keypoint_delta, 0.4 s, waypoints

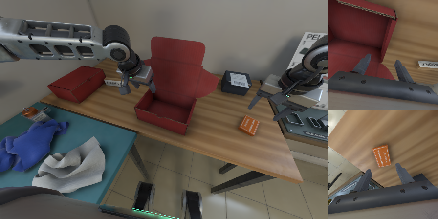R 349 290 253, 12 98 14, -73 0 68, 68. L -81 282 378, 16 91 39, -92 0 38, 68. Base. Head 9 48. Camera 391, 0 74 67, 100 0 0

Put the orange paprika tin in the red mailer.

R501526501508500493490500508 L500500500 B500500500 E501499
